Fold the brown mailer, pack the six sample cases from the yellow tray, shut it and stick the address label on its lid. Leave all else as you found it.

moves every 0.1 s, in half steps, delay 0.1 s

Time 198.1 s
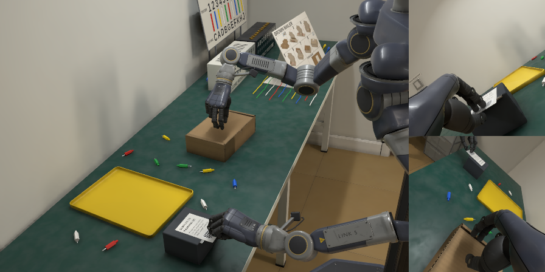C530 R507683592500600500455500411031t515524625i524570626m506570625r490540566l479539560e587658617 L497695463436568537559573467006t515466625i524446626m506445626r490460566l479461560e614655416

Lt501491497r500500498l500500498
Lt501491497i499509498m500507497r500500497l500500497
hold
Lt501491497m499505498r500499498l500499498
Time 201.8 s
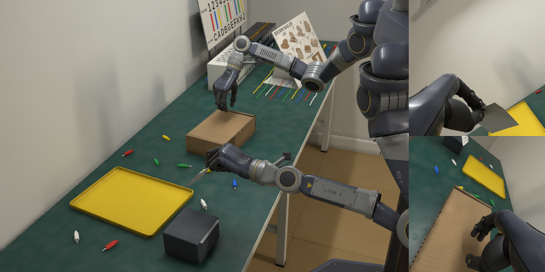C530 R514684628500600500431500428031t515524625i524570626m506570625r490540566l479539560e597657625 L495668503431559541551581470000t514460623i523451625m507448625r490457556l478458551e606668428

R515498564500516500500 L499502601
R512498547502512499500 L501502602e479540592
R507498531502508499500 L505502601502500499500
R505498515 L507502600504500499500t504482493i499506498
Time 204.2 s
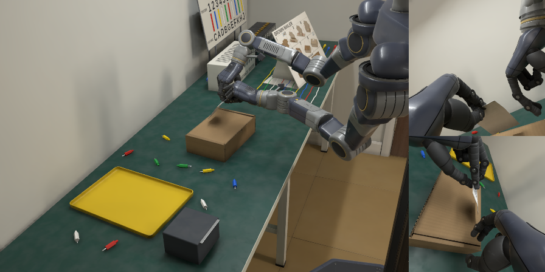C530 R518684644501600500422500438031t515524625i524570626m506570625r490540566l479539560e600654628 L512671615430559540557580483000t515460623i525450626m507448625r490457556l478458551e597666519

hold
L501498496
L502498493
hold
hold
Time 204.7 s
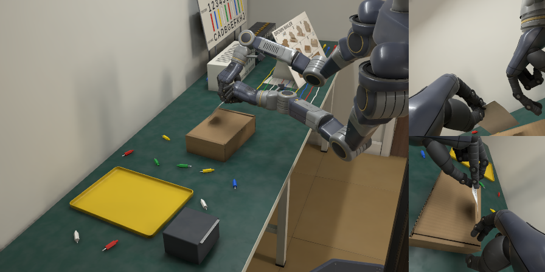C530 R518684645501600500422500438031t515524625i524570626m506570625r490540566l479539560e600654628 L512671615430559540558580483000t515460623i525450626m507448625r490457556l478458551e597666519

hold
L496508501496504501500
L492520502495506504500
L499528496495506504500
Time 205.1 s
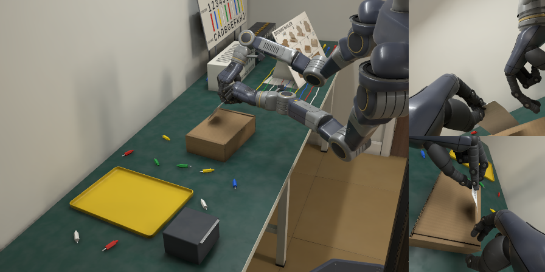C530 R518684645501600500422500438031t515524625i524570626m506570625r490540566l479539560e600654628 L511673615430559540557580481000t515460623i525450626m507448625r490457556l478458551e597666519

L512530490499504502500
L519530488501502504500
R501498496 L525530484501500504500
R491500484 L523530485
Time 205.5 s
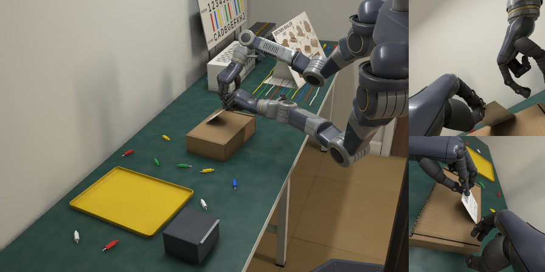C530 R518684645501600500422500438031t515524625i524570626m506570625r490540566l479539560e600654628 L513680614429558541554581479000t515460623i525450626m507448625r490457556l478458551e596669515

R481504466 L521532487502500501500
R471508450 L517534487
R463512438 L513536488501500502500
R456514430 L512532490501500502500
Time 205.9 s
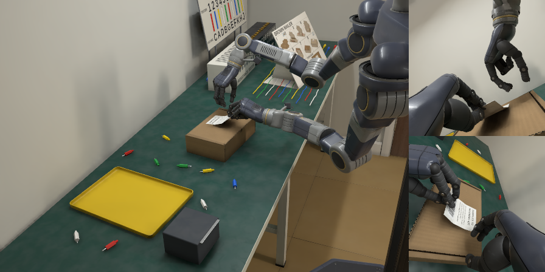C530 R512685637501600500422501438031t515524625i524570626m506570625r490540566l479539560e598655626 L517687611429556542553582480000t515460623i525450626m507448625r490457556l478458551e596672511

R456516428501502502500 L508526493e501500502
R465522439 L505514496501500502500
R477530457e490506486 Lt504483493m499510494
R486530475
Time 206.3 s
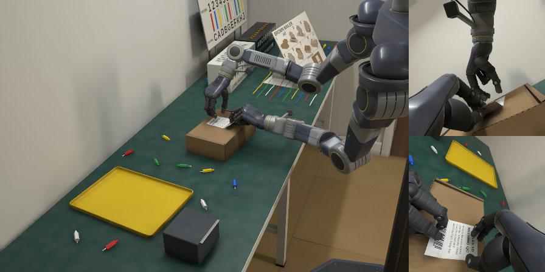C530 R503690623500600500421500439031t515524625i524570626m506570625r490540566l479539560e593658621 L518692611428555542552583480000t515460623i525450626m507448625r490457556l478458551e596672511

R494522487
R500512494
hold
Ri500502500 Lm497511494
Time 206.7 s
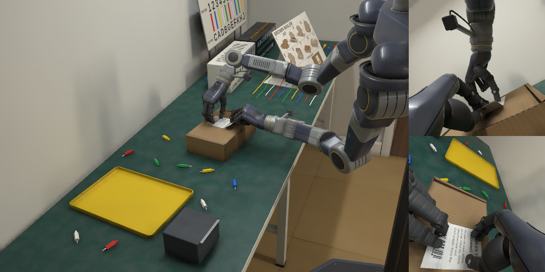C530 R502693621499600500421500439030t515523625i524568625m506569625r490540566l479539560e592659620 L519692610428555542552583480000t516460623i525450626m508449624r490457556l478458551e595672511

Rm500501501
Lt502487495i498505498m497509495
R503512497t501501500i500502500 L501498498t501496499i499502500m499503499
R503516497 L499496498t500501500i500499500m500499500
R504522499m500502501 L498494499t500502500i500498501m501498500
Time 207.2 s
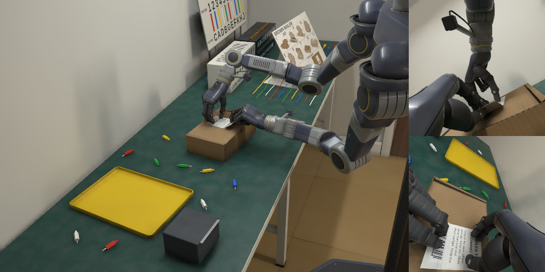C530 R502693621499600500421500439031t515523625i524569625m506569625r490540566l479539560e592659620 L519692610428555542552583480000t516460624i525450626m508448625r490457556l478458551e595672511

R504526499 L496494501t500503499i501495501m501496499
R504530499t501502500 L496494501t500503500i501494501m501495500
R504532499i500501501 L496494501t500513500i500485500m500487500r500502504l501502502
Rm500503502 L496494501t500517500i500484499m499486501r500501503l501502505
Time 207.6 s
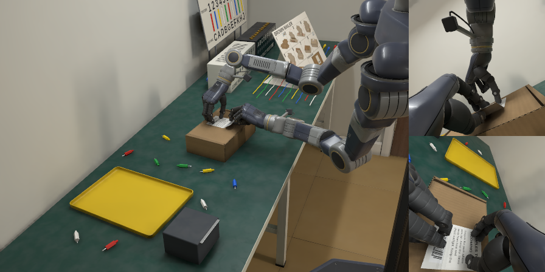C530 R502694621499600501421500439032t515523624i524570625m506569625r490540566l479539560e592659620 L518691611428555542552583480004t515465624i525446626m509445624r490457556l478458551e595671511

Rt501503500 L496494499t500517500i499488499m498490501r500502507l500501504
R504532499 L498494499t500512499r500501504l500501503
Rm500504502 L501496498t500509499i499499500m498499500r500500504l500500502
Rt501504500 L507498496r500500502
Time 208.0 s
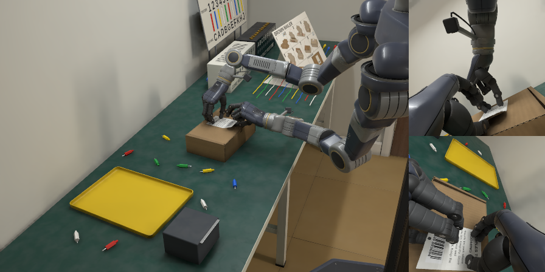C530 R501694621499600500421499439031t515522624i524570625m506568625r490540566l479539560e592659620 L517690611428555542552583480034t516480624i524431626m508432625r490459562l478460556e595671511

Rm500505502 L513498494t499505500r500500502l500500502
Ri499502501 L520498490t498504500r500500502
Rt501505500m500506502 L523496487t498503500r500500502l500500502
L522496489t497502500r500501501
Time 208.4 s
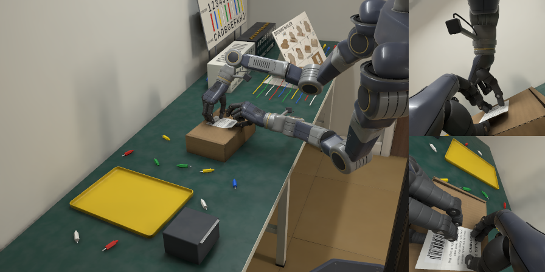C530 R501693621499600500421499438032t515522625i524569625m506568625r490540566l479539560e592659620 L518689610427555542552583481036t517482624i524431626m506431625r490459565l478461558e596673509

Lt498500501l501500501
Rt501505499i500502500 Lt500493501
Lt501491500
hold
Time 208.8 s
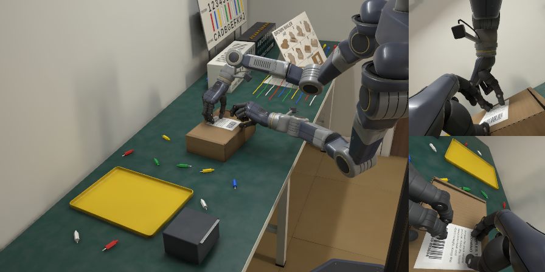C530 R502693621498600500421499439032t514524625i523570626m506570625r490540566l479539560e592659620 L521688608428555542552583480036t514483625i524431626m506431625r490460566l479461559e597673508

hold
L496502501
Rt502505500 L492502502
Ri500501501m501504502 L492502502
